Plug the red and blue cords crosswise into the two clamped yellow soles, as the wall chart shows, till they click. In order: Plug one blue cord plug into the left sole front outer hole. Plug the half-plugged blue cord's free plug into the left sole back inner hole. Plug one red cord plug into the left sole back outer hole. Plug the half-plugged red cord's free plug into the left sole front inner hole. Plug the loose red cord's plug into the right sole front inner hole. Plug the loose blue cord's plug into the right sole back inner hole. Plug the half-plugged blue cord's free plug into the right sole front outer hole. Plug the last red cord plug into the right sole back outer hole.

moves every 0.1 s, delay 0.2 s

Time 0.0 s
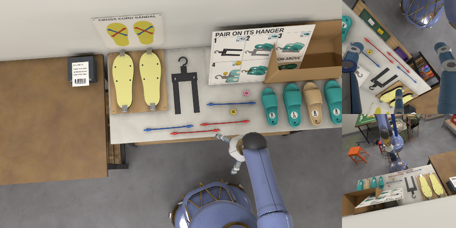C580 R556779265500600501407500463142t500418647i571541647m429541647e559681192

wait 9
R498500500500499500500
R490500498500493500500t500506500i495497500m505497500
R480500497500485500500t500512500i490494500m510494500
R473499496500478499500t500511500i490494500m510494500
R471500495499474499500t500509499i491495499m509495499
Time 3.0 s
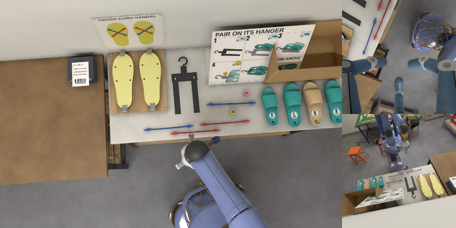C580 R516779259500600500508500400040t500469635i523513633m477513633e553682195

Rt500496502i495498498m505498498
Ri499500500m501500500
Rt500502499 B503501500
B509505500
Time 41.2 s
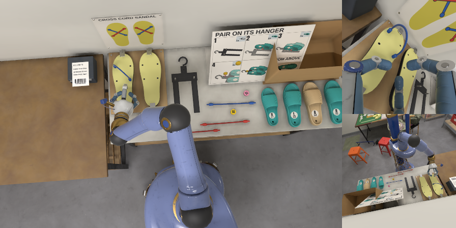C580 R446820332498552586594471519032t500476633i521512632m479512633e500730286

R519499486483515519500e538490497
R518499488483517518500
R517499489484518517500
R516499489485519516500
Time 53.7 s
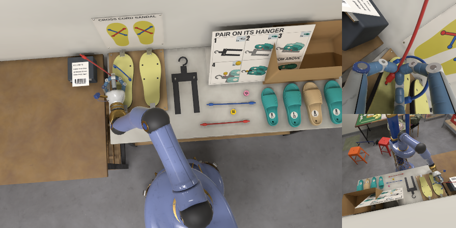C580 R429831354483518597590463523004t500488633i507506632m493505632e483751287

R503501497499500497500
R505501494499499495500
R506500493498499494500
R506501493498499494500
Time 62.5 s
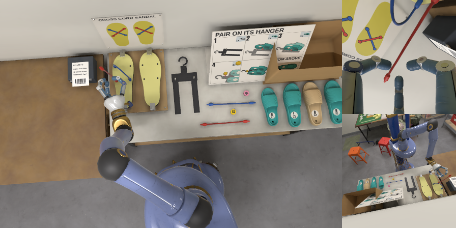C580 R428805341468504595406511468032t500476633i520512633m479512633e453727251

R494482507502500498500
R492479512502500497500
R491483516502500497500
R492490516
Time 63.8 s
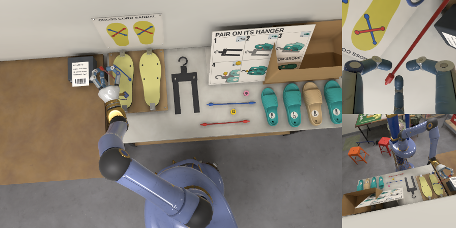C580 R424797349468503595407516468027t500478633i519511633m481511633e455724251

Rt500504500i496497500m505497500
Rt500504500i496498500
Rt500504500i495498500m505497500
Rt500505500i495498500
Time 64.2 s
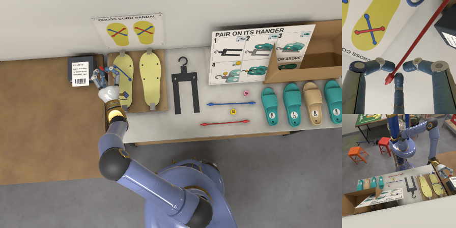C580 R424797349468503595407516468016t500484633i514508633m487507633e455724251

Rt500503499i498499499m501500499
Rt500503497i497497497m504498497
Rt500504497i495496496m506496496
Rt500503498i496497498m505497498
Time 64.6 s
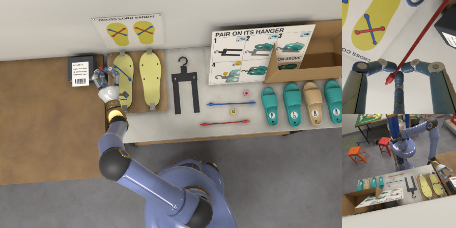C580 R424797349468503595407516468009t500487633i511507633m490507633e455724251

hold
hold
hold
R503499503497498506500
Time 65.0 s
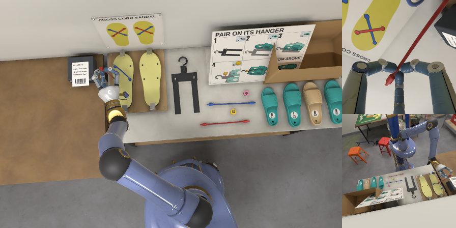C580 R424797349468503595407516468007t500487633i510506633m492506632e455724251

R507499507494495512500
R511499510492493517500
R513500511489492520500t500504498i496497497m504497497
R513502513486491523500t500505497i495497496m505496496
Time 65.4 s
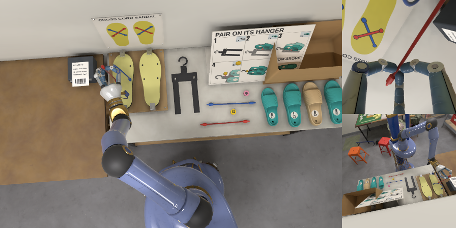C580 R426797351464504593407503464007t500487633i510506633m492506633e457723253

R515503514485491524500i494496496
R515504514483490524500i493496495m506496495
R514505513482490524500t500506496m507496495
R514506513481490524500
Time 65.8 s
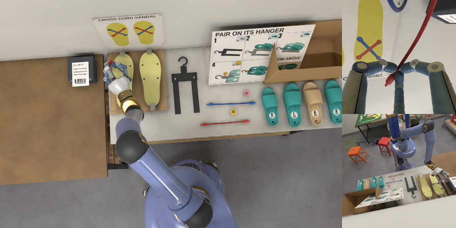C580 R431797356452507587417466456006t500487633i510506632m492505632e467721263

R513508513480491523500
R513509512479491522500
R512510511479491521500
R512511510478491520500
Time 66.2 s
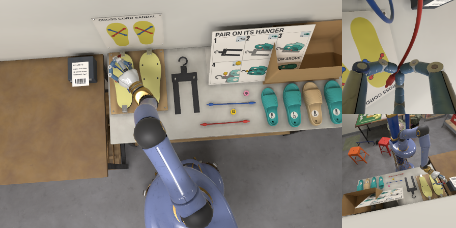C580 R436800362438510578440430462005t500488632i509506632m493505631e481722274

R511512510476491519500
R510513509476492518500
R508514508475492517500
R507514506474492516500
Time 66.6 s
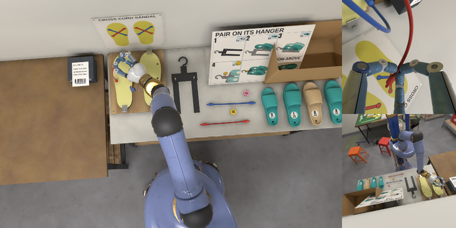C580 R440805366426514566468407483005t500488632i509506632m494505631e493726282

R507515505474493516500
R506515504474493515500
R504515504473493513500
R503515502472493512500
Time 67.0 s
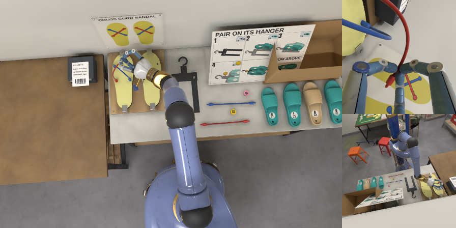C580 R443811368416516552491402516005t500488632i509506632m494505631e503733288

R502516501472494511500
R501516500471494510500
R500516499471494509500
R499515497471495508500
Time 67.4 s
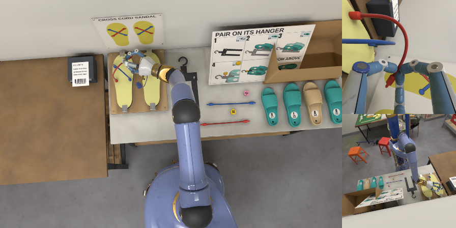C580 R444818368409519537504416553004t500488632i509506632m494505631e509742292

R498514496471495507500
R496513495473495505500
R496511495476496504500
R496509495480497503500
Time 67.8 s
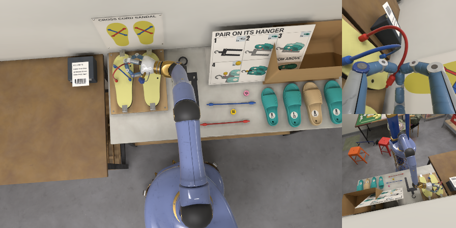C580 R443824366404521520506445583004t500488632i509506632m494505631e510753294

R498506496485498502500
R499504498492499501500
R499501499t500505497i495496496m504496497
Rt500503498i497497498m501497499
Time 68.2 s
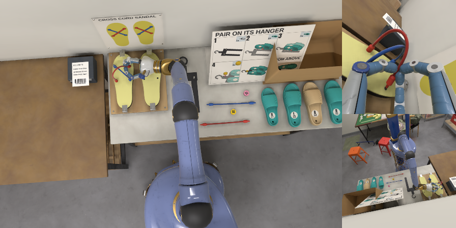C580 R442827364403522511504469595004t500488632i509506632m494505631e509762295

R500499500500500500500t500503499i498498499
R500500500m501498499
hold
Ri497497498m501497499
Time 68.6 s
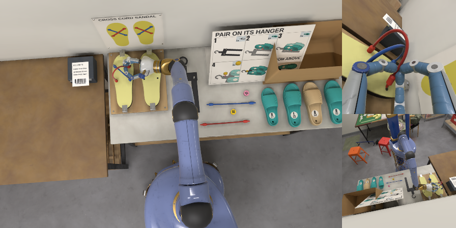C580 R442828364403522510503470595005t500487633i509506632m494505631e509762295

hold
hold
R499499500m502497498
Ri496497497
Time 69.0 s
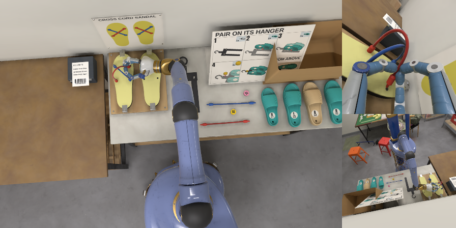C580 R442828364403522510504470595005t500488633i509506632m494506632e509762295

Rt500504497
Rm502496498
hold
R500502501m503496498
R499505503
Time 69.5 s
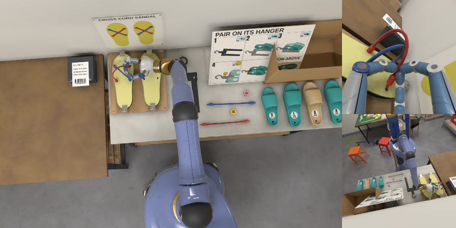C580 R442828364403522510503470595005t500488633i509506632m494506632e509762295

R499507504
R499506504
R500504503
R499503503t500505497
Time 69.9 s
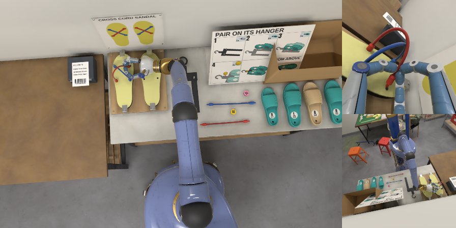C580 R441830365403522510503470595005t500487633i509506632m494505632e508767295

R499503502i495497496m503496497
R499503502
R500503501t500504498i496497498m502497498
Ri497497498
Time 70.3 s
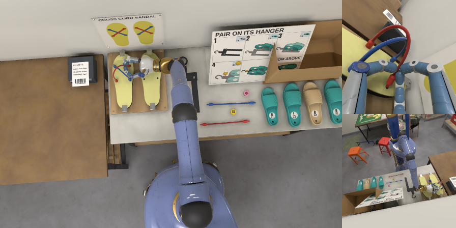C580 R441831366403522510503470595005t500488633i509506632m494505632e508769295

Ri496497497
Rt500505497m503496498
Ri495496496m503496497
R502501501501500499500t500506497m504496497
R503501501503499497500t500506496
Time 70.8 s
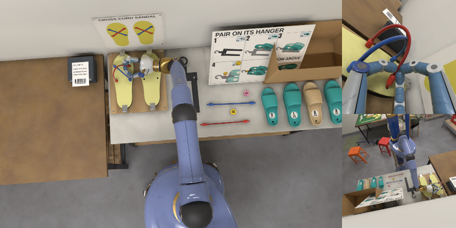C580 R441831367403521510504470595004t500488633i508506632m494505632e508770295

R505501502505498494500
R507501503507498493500t500505497
R508501503508497492500m503496497
R508502503508497491500i496496497
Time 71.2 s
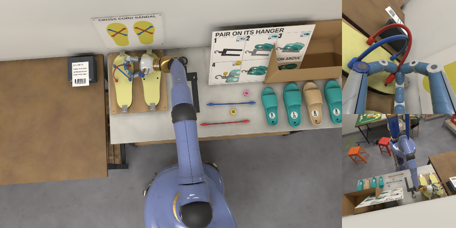C580 R442831367404526510500465594004t500488633i508506632m494505632e508768295

R507502503507498492500
R506502502505498493500t500504497
R505503501504499495500m502497498
R503505501t500504497i497496498
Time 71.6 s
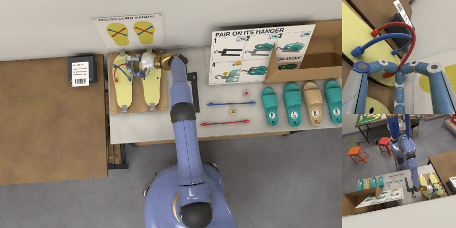C580 R444831368407535510493456589004t500488633i508507632m495505632e507764295

R502507501
R502508501
R502508500
R502509500
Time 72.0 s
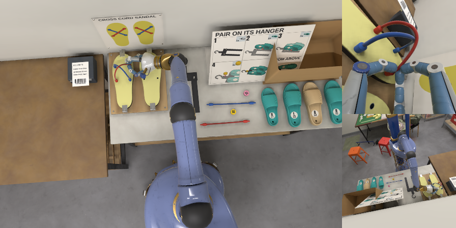C580 R445832368408537510491453588004t500487634i509507632m495505632e507763295

R501510501i496496498
R501511501t500504497
R501511500i494495497
R501509500
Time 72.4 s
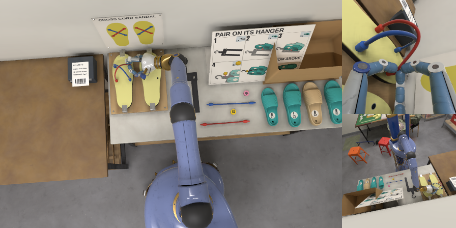C580 R445833368408537510491453588005t500488633i510507633m496505631e507764295

Rt500504498
R500506501
R500504501
R500500500t500505497i493494496m501496498
R500498500i493495496
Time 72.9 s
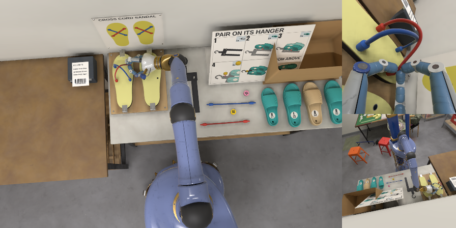C580 R445834368408537510491453588005t500488633i510507633m497505631e507765295

R500499500t500504497
Ri494495496
Ri495495497m500497499
Rt500504497i495496497
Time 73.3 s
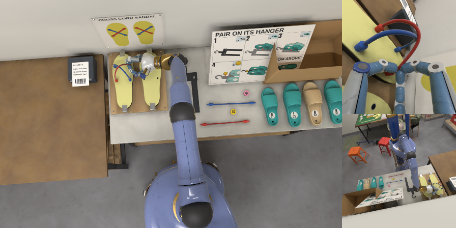C580 R445833369408538510491454588004t500488633i510507633m496505631e507764295

Rt500503498i496497498m499498500
R500500500t500497499i502500499m492502501
R500499500t500491499i508504500m486506501
Rt500489500i511505500m484507501
R499499500t500491500i511504501m489506501
Rt500496500i510503501
Ri507502501
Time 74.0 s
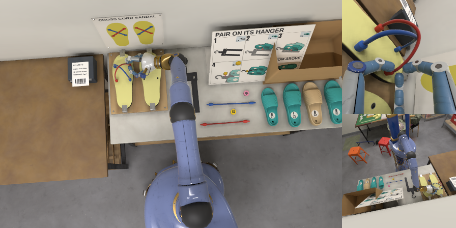C580 R445833369408538510491454588021t500480633i514510631m485509632e507763295

Ri505501501
hold
hold
Ri500500501
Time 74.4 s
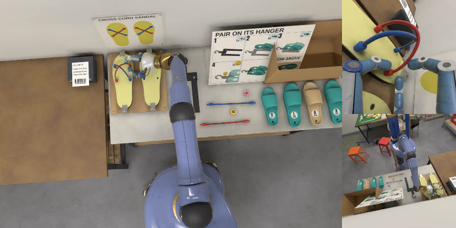C580 R445833369408538510491454588034t500476633i523513632m479512633e506763295

Ri499500500
hold
R504499499500502500500i498499500
R510498498500505500500i497499500
R515497497500510500500
R519495497500515500500
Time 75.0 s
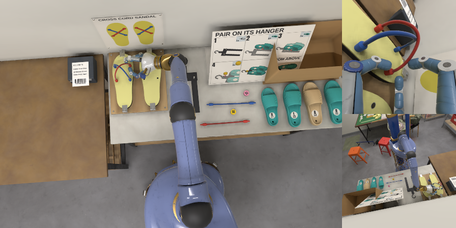C580 R447832368408537513494453588033t500476633i523513633m479512633e507760295

R520492496500518500500
R519489495500520500500
R518488496499520499500
R516488496499519499500
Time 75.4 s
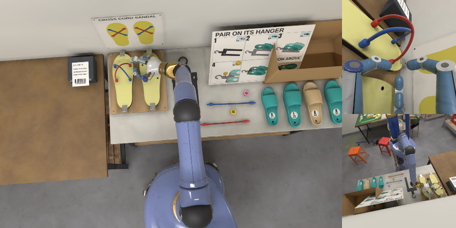C580 R454830368413537533513453587032t500476633i521512633m479512633e510748294

R515486488496517499500
R515483474489516498500
R513481462482517497500
R509484454479518496500
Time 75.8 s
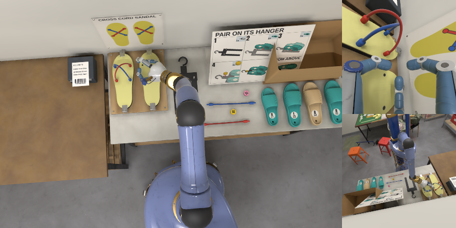C580 R461824365425540553536457583032t500476633i521512633m479512633e512733289

R509488453478519496500
R514492457479521497500
R521495464481523498500
R526497472483525498500
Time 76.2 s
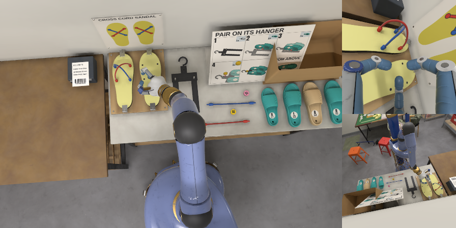C580 R466819346442559557557479580032t500476633i521512633m479512633e510711276

R529498478484526498500e492479475
R529499481485526499500
R529499483486527500500
R529500484487527501500
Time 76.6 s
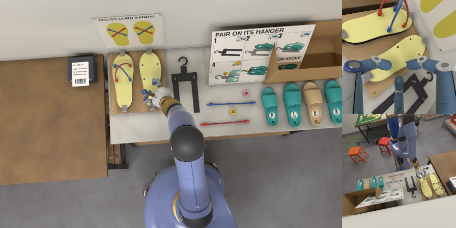C580 R478818334464573558581494558032t500476633i521512633m479512633e507700264

R528500485488527501500
R528500486488528502500
R527499486488528503500
R527499486489528503500
